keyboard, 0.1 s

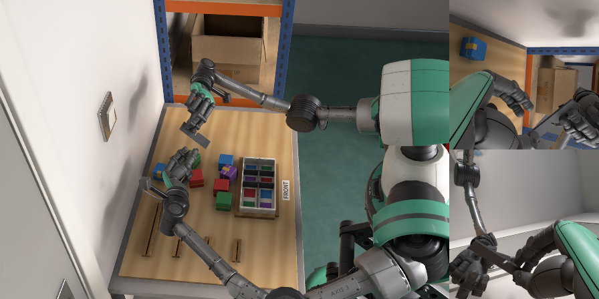R -86 768 879, -48 42 -77, 50 -59 -64, 0, tips 15 41 124, 24 54 125, 6 54 125, -10 42 56, -22 42 51. L -87 815 827, 51 -26 82, 59 -59 -55, 26, tips 15 -26 124, 24 -67 126, 6 -68 125, -10 -40 66, -22 -39 60. Base. Camera 1016, 1 70 72, 100 -1 0

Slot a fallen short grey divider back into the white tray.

R> a1 r2 w1 k1 j1 L> a1 w1
